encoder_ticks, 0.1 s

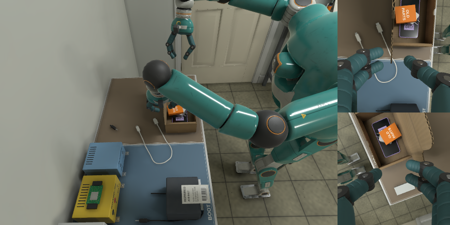R joints 100 55 -57 87 -81 89 -106, 551 -106 263, 10 29 -95, 95 -32 1, 35, tips 0 -26 145, 12 26 146, -12 25 146. L joints 92 44 -45 58 -87 97 -146, 617 143 219, -1 -38 -93, -100 0 1, 30, tips 0 24 145, 12 -23 147, -12 -23 147. Torso joints 453. Base. Camera 573 642 763, 4 -65 -76, -100 0 -5
3182,2674,1400,3033,1126,3061,841,35,0,-26,145,12,26,146,-12,25,146,3100,2552,1542,2712,1055,3151,385,30,0,24,145,12,-23,147,-12,-23,147,453,0,0,2048

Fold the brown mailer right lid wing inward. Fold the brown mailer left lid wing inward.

3183,2632,1413,2840,1156,3099,556,24,0,-18,143,12,19,144,-12,18,144,3099,2554,1542,2717,1052,3148,387,30,0,24,145,12,-23,147,-12,-23,147,453,0,0,2048
